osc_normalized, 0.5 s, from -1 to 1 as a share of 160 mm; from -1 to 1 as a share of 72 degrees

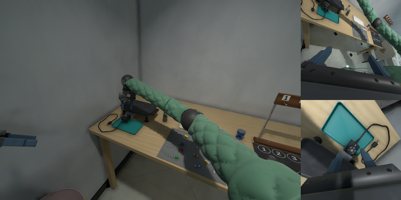R 1010 -182 934, -1 10 -99, -9 99 10, 56. L 615 223 1110, 13 -84 -52, -81 -39 44, 110. Camera 149 -30 1448, 83 -32 -46, -36 -93 1

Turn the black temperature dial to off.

[0.111, 0.059, -0.121, -0.069, -0.006, 0.079, -0.01, 0.000, 0.001, 0.000, 0.000, 0.000, 0.000, -1.00]
